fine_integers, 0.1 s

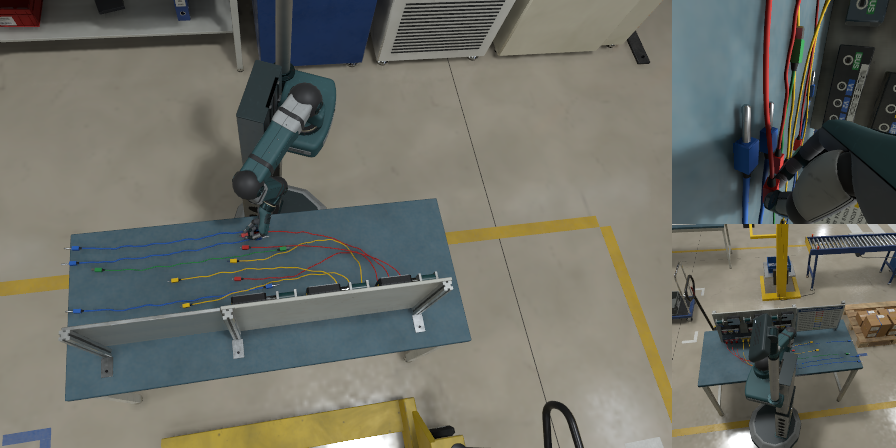R -72 -326 910, -71 -37 -60, 50 -87 -5, 0, tips 15 36 124, 16 59 126, 6 44 69. Base. Camera 220 -981 2802, 2 38 -92, 97 21 11
-7216,-32558,91011,25583,7177,-12927,0,1463,3641,12404,1634,5860,12601,634,4416,6873,0,0,0

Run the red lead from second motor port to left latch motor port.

-7218,-32564,93603,25570,7205,-12927,0,1804,6394,11191,2136,2810,11113,633,4414,6667,19,0,6
